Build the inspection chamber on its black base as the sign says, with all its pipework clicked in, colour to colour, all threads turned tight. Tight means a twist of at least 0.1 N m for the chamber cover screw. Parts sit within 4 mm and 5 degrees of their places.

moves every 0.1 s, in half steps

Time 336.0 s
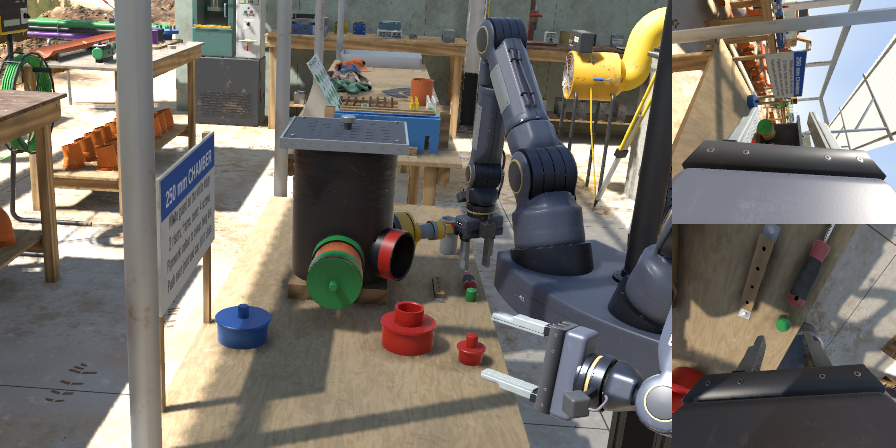C517 R593668707500600500590500544054e593531701 L556615492422501562510401514070e628546484

R500570500
R500570500
R500566500
R502550500
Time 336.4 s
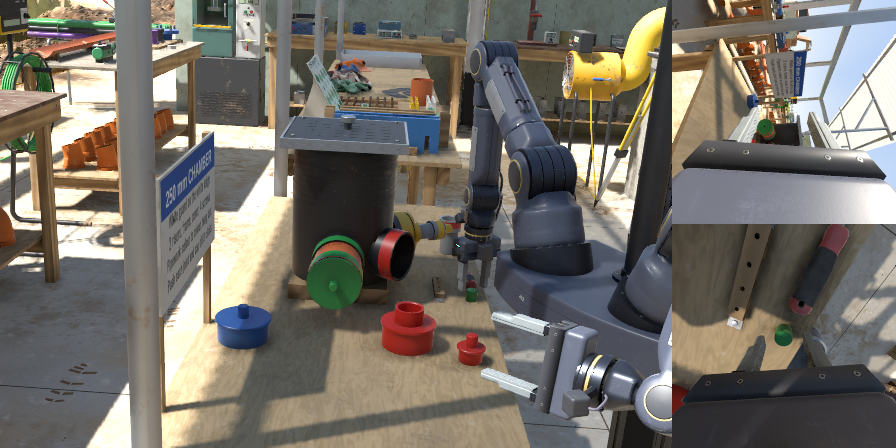C517 R592682707500600500590500544054e592545712 L556615493422501562510401514070e628546484

R502536500
R502518500
hold
R500500500
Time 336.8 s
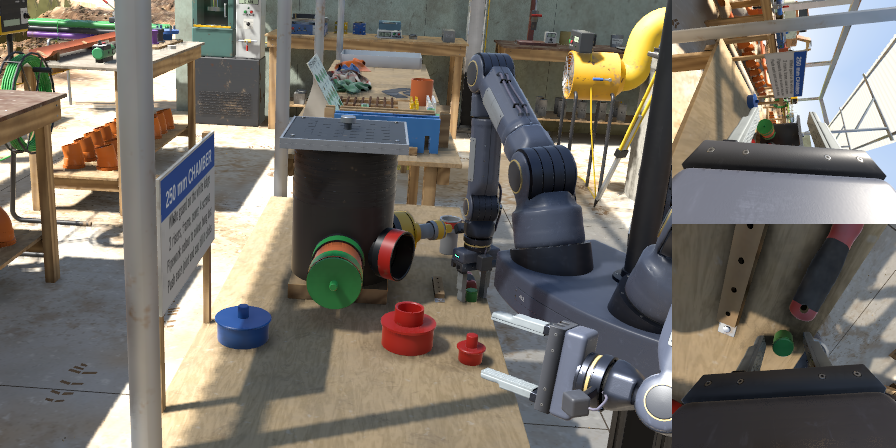C517 R592687707500600500590500544054e592551716 L556615493422501562510401514070e628546484

hold
R500498500500500500460
R502498500500500500460
R502500500500500500460
R502500500
R500500500500500500460
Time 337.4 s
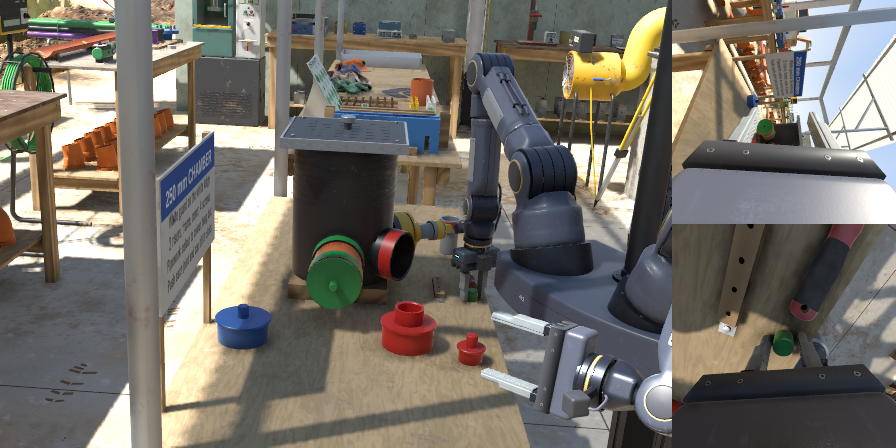C517 R592687707500600500590500544031e592551716 L556615493422501562510401514070e628546484

R502498500500500500469
hold
hold
R500500500
hold
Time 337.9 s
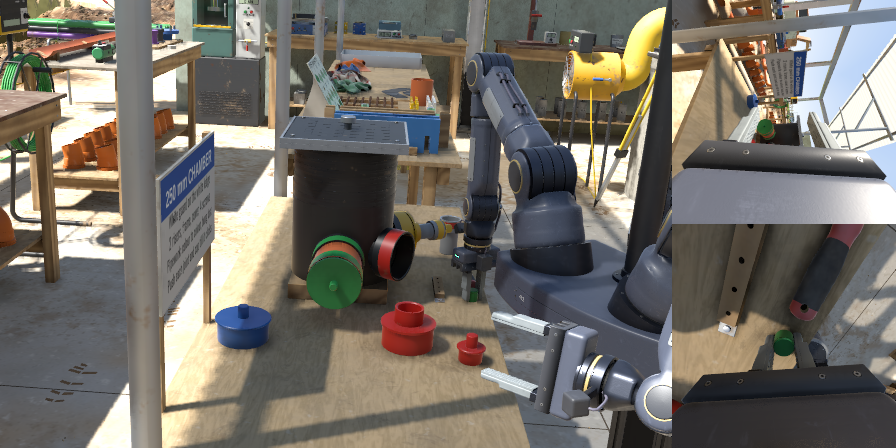C517 R592687707500600500590500544027e592551716 L556615493422501562510401514070e628546484

hold
hold
R502482500
R502460500
R500436498
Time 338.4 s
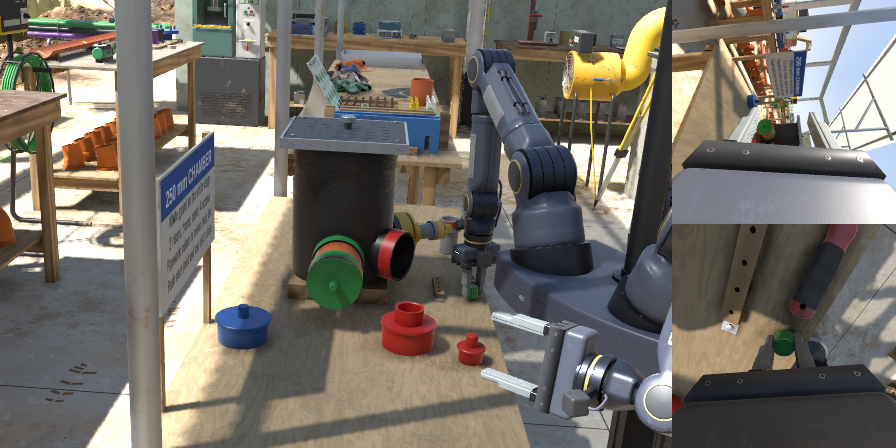C517 R592683707500600500590500544027e592547713 L556615493422501562510401514070e628546484

R499422496500498498500
R493420489501492494500
R488428482501488490500
R485450478504484486500
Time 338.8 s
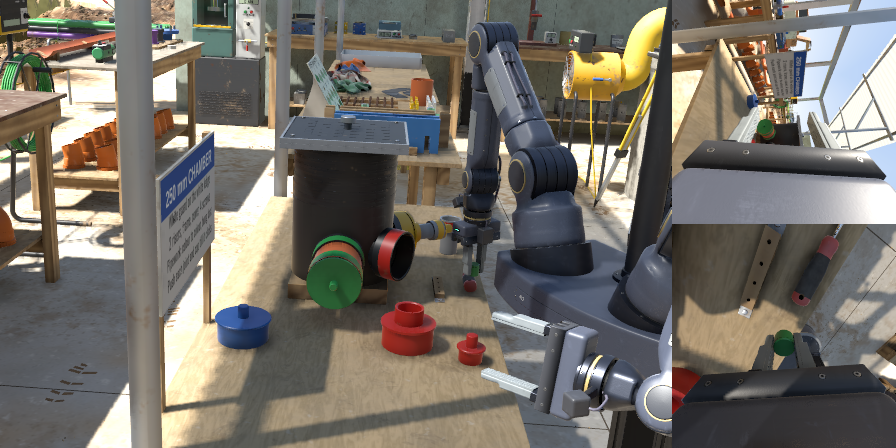C517 R591670705502600501588497547027e587531699 L556615493422501562510401514070e628546484

R483470475504482484500
R481484475504482484500
R480490473504482482500
R480494471504480482500
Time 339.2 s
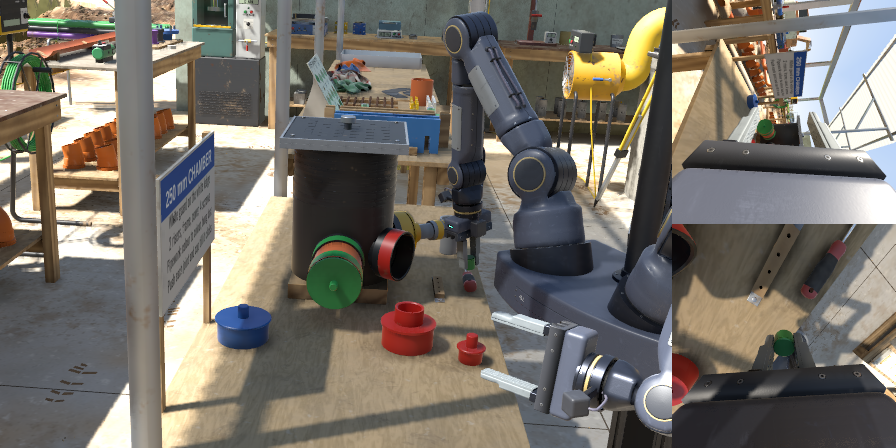C517 R587663699514599505580485558027e571528685 L556615493422501562510401514070e628546484

R476496468505478480500
R474496466505474478500
R471494464507472477500e420520392
R469494461507470477500
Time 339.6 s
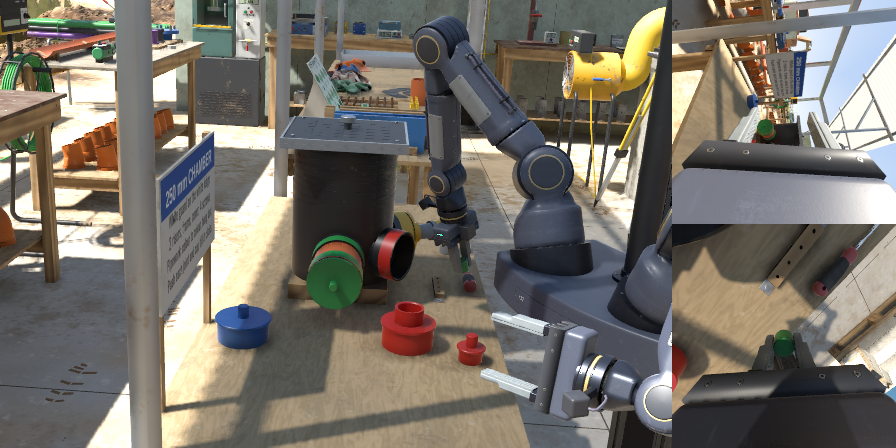C517 R582662692528595513565472570027e554531667 L556615493422501562510401514070e628546484

R467492461508470475500
R467492461508470475500
R467492461508470475500
R465494459508470475500
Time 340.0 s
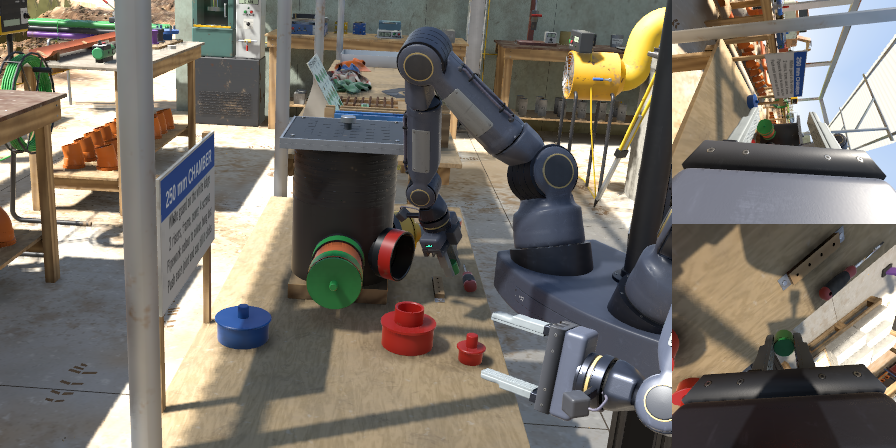C517 R575661684540588525543458580027e545536642 L556615492422501562510401514070e629546484

R465494459508472475500
R465492461506472475500
R461490460508472475500
R457490460508472475500
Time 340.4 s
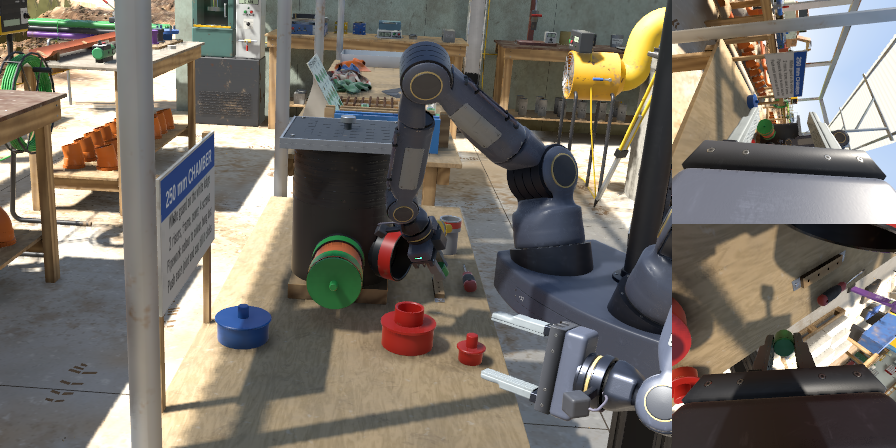C517 R567659676549578539517447583027e544542622 L556615492422501562510401514070e629546484

R457492460510472475500
R455492459510472475500
R453490459510472475500
R451488459510472475500
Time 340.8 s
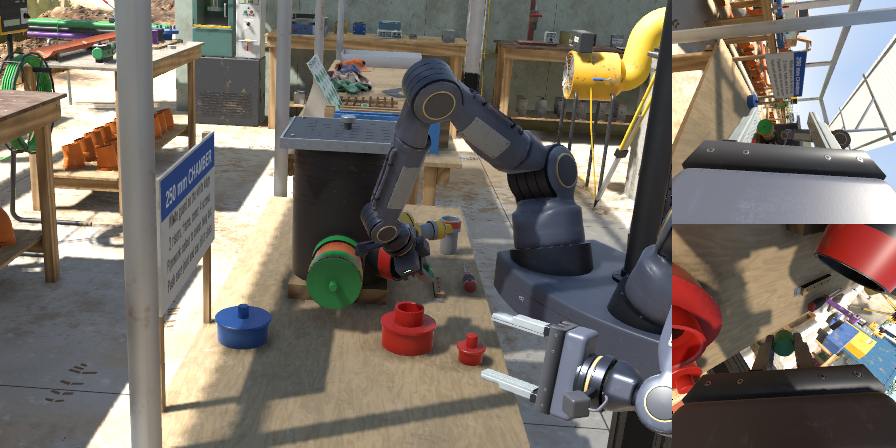C517 R558657667553566554491441580027e546548608 L556615492422501562510401514070e629546484

R448490456512472473500
R447490458514472474500
R445488458513474476500
R441488457513474476500
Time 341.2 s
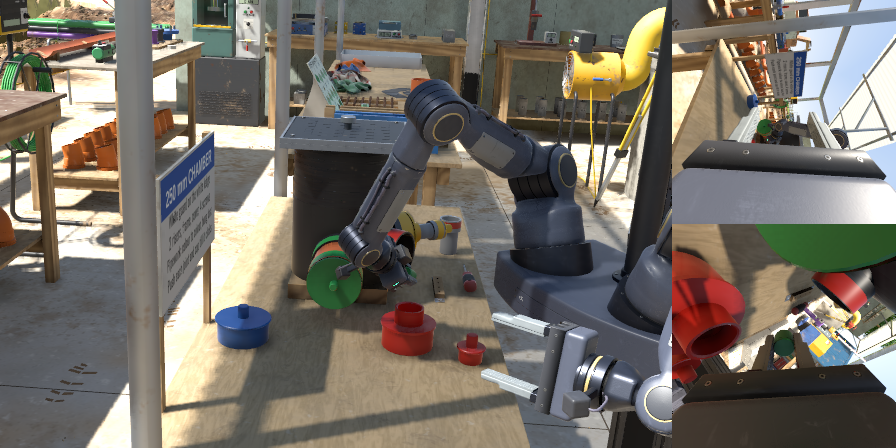C517 R546655658551550570464438570027e547556598 L556615492422501562510401514070e629546484

R437488457513472476500
R438488455513472476500
R436486455513472476500
R434486454515474476500
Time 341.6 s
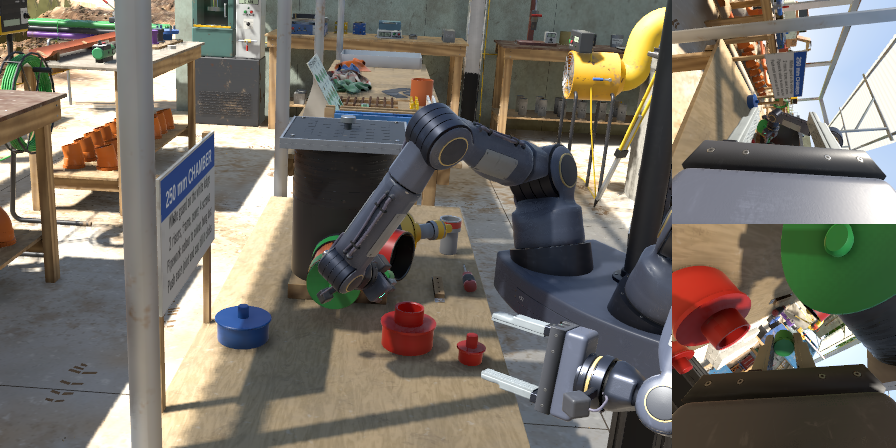C517 R533652648543534583441441555027e548565591 L556615492422501562510401514070e629546484

R434486454515474478500
R433488456515472478500
R433488456515472476500
R433490458515472476500
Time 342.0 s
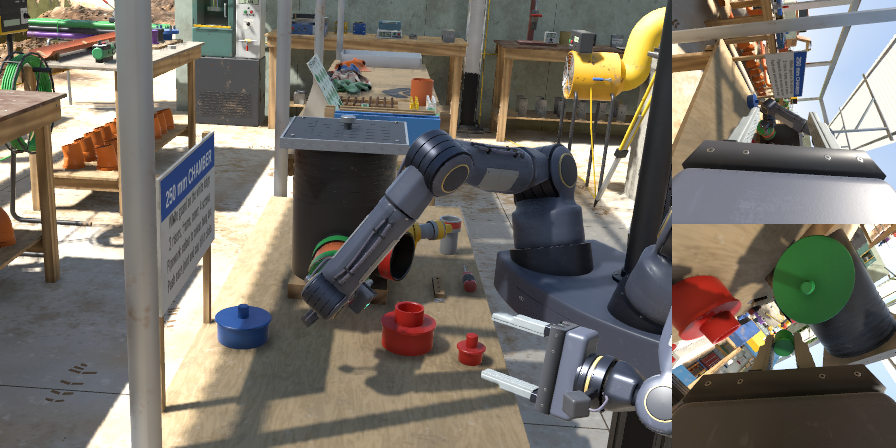C517 R521650639532520592425446538027e548576587 L556615492422501562510401514070e629546484

R438498469515474476500
R449512491513474478500
R460526513513476480500
R473538533508480483500
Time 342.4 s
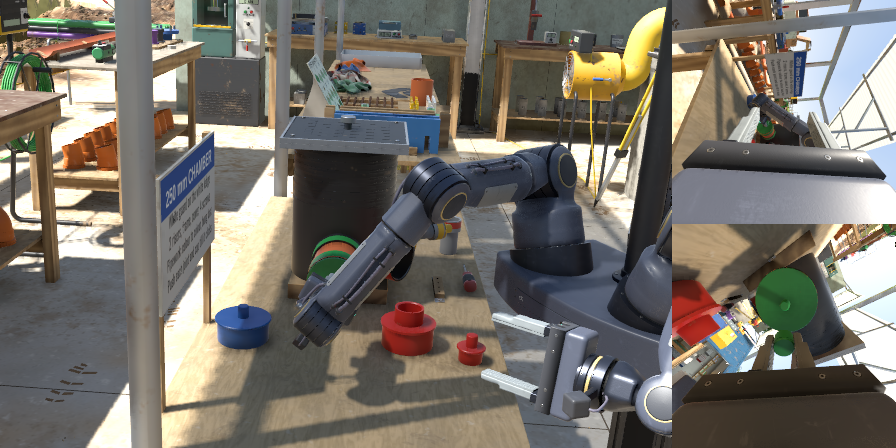C517 R508652635515504599410458516027e548588585 L556615492422501562510401514070e629546484

R486544544506484485500
R494536542504490488500
R500524530503494494500
hold
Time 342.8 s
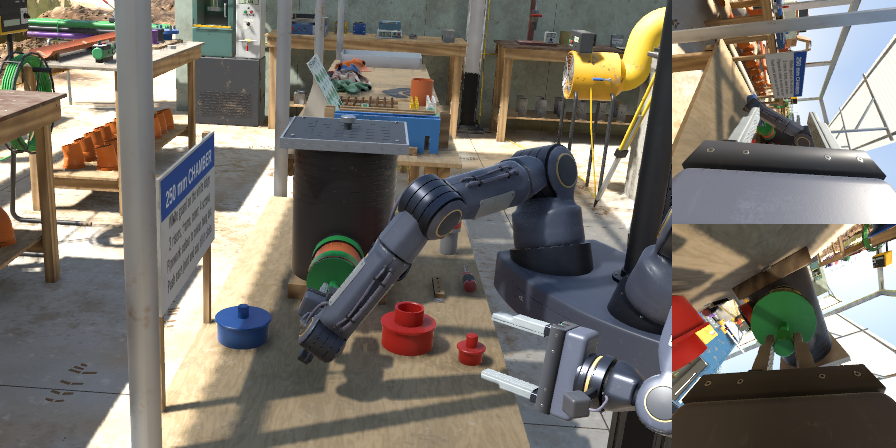C517 R506659642507500600406466507027e547595587 L556615492422501562510401514070e629546484

R501502506500498500500
hold
R502500502
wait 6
R499498504
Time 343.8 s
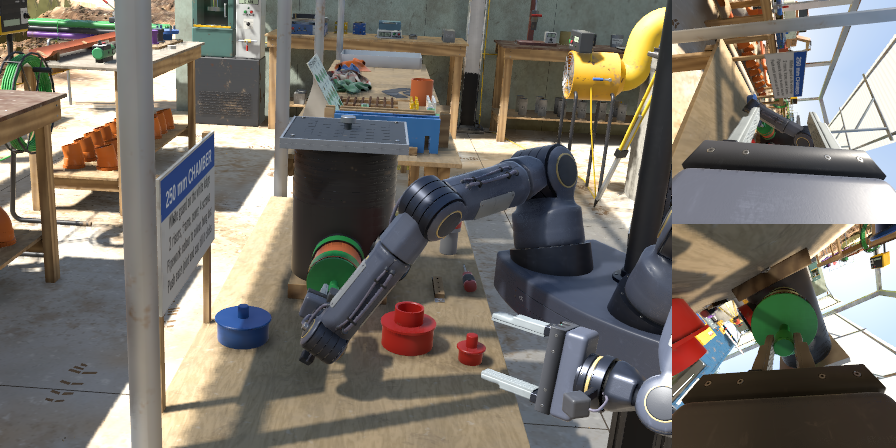C517 R506660642506500600406466506027e547595587 L556615492422501562510401514070e629546484

hold
hold
hold
R501500510
R501500518
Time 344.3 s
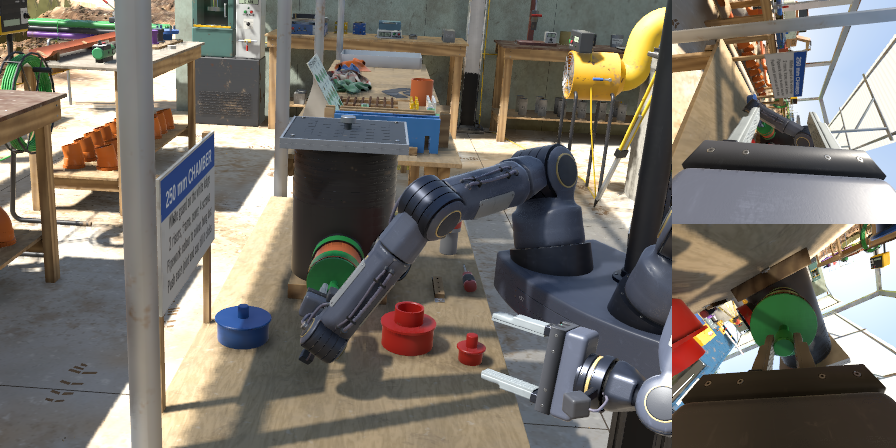C517 R506659644506500600406466506027e546595587 L556615492422501562510401514070e629546484

R503500525500502500500
R503500523
R501500522
R501498518
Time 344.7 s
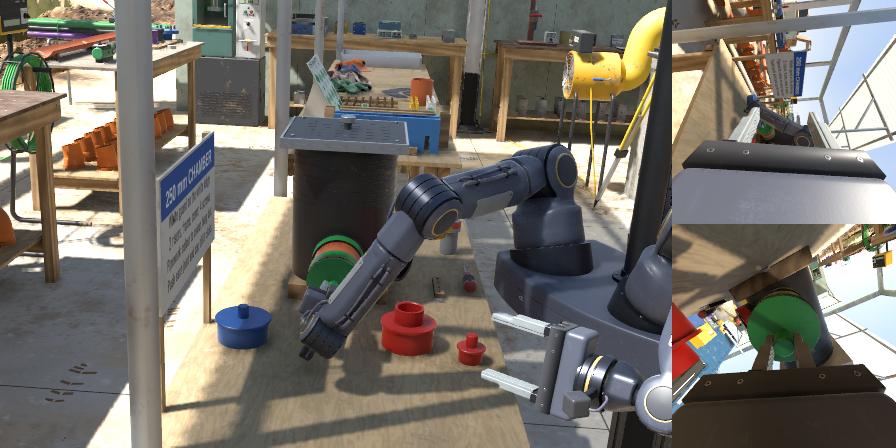C517 R506660648507500600406466507027e545595588 L556615492422501562510401514070e629546484

R502498512
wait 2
R502500502
R501500504
R502500514
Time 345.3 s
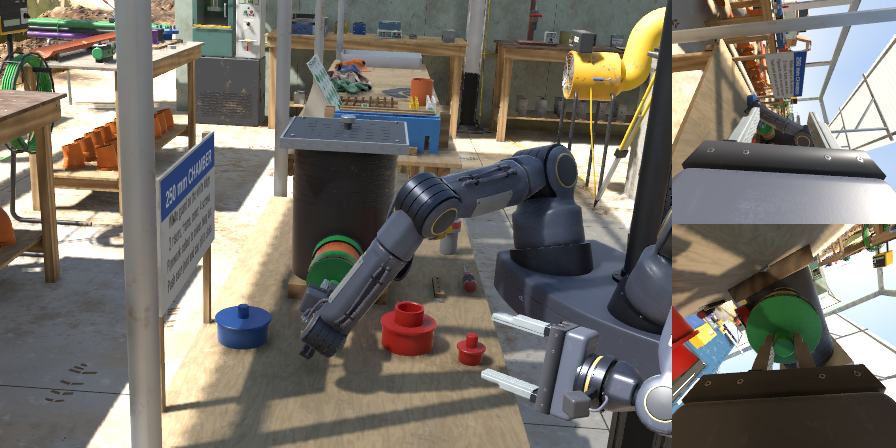C517 R506659649507500600406466507027e545594589 L556615492422501562510401514070e629546484

R503500525
R504500533502500500500
R504498533
R505498539502502498500
